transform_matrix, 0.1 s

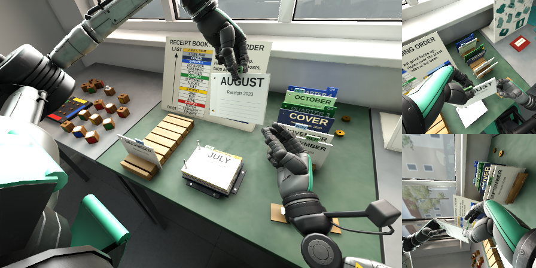R 448 134 952, 28 85 44, 91 -9 -41, 20, tips 15 29 125, 23 64 126, 6 64 126, -10 40 66, -22 39 59. L 494 244 1037, -41 -44 -80, -91 11 40, 0, tips 15 -40 124, 23 -54 126, 6 -53 125, -10 -43 56, -22 -41 51. Base. Head 38 36. Camera 152 54 1240, 52 50 -70, 60 -79 -12
right matrix: 0.305 0.910 0.282 0.448 -0.517 -0.090 0.851 0.134 0.800 -0.405 0.443 0.952; gripper: 0.020; thumb: 0.015 0.029 0.125; index: 0.023 0.064 0.126; middle: 0.006 0.064 0.126; ring: -0.010 0.040 0.066; little: -0.022 0.039 0.059
left matrix: 0.089 -0.909 -0.407 0.494 -0.893 0.109 -0.438 0.244 0.442 0.403 -0.802 1.037; gripper: 0.000; thumb: 0.015 -0.040 0.124; index: 0.023 -0.054 0.126; middle: 0.006 -0.053 0.125; ring: -0.010 -0.043 0.056; little: -0.022 -0.041 0.051
base: 0.000 0.000 0.000
head: 0.663 0.623

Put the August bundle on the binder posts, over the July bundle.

right matrix: 0.315 0.902 0.297 0.447 -0.527 -0.095 0.845 0.141 0.790 -0.422 0.445 0.958; thumb: 0.015 0.030 0.125; middle: 0.006 0.063 0.126; little: -0.021 0.039 0.059
left matrix: 0.088 -0.908 -0.409 0.495 -0.893 0.110 -0.437 0.244 0.442 0.404 -0.801 1.037; thumb: 0.017 -0.062 0.115; index: 0.021 -0.043 0.121; middle: 0.005 -0.042 0.119; ring: -0.010 -0.042 0.056
